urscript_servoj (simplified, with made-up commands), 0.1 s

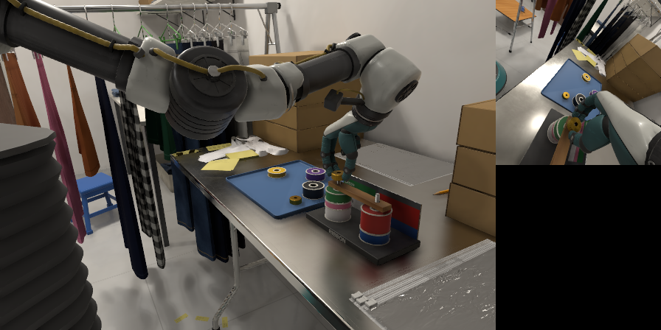R joints 40 48 54 73 -92 -76, 477 -538 120, 0 0 -100, 60 80 0, 23, tips 15 27 124, 24 65 126, 7 65 125, -10 42 57, -22 41 52. Torso joints 343. Base. Camera -191 -707 384, 81 47 -34, 48 -87 -6
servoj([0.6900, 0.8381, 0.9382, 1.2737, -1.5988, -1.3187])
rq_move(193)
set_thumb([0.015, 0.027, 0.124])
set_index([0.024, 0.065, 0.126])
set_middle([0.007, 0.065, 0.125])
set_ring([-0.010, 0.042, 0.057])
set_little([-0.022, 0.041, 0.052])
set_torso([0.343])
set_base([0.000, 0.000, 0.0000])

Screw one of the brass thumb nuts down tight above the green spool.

servoj([0.6922, 0.8331, 0.9276, 1.2683, -1.5946, -1.3268])
rq_move(233)
set_thumb([0.016, 0.034, 0.122])
set_index([0.024, 0.061, 0.124])
set_middle([0.006, 0.062, 0.124])
set_little([-0.021, 0.041, 0.052])
